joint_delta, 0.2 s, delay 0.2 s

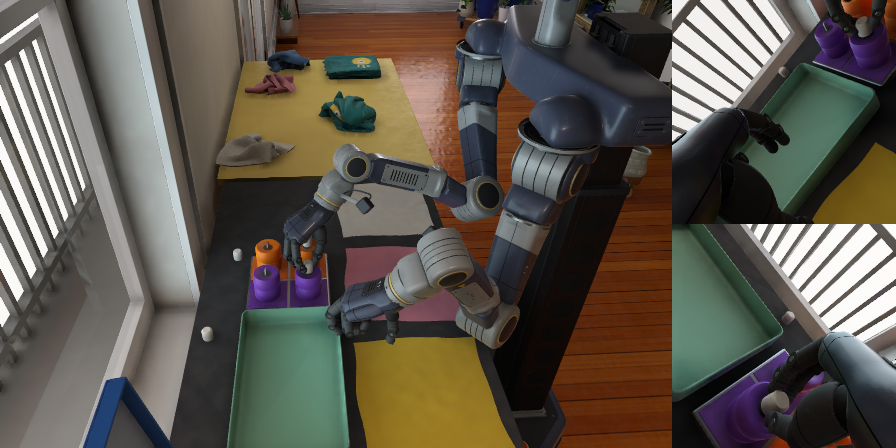R joints -76 50 62 87 -32 -73 -18, 497 102 107, 2 5 -100, 90 43 4, 13, tips 15 29 124, 25 58 126, 6 57 125, -10 43 56, -22 42 51. L joints 42 25 -2 116 37 -115 -37, 397 339 153, 0 0 -100, -94 35 0, 75, tips 14 -2 124, 24 -91 126, 6 -92 125, -10 -40 66, -21 -39 60. Torso joints 556. Base. Camera 484 958 848, -5 -80 -60, -100 6 0

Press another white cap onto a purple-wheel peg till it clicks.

R501504496502496492499487t504513496i497490496m500497499r500500500l501500500 L500501501502501498501499t500500500i500500500m500500500r500500500l500499500 B500500500
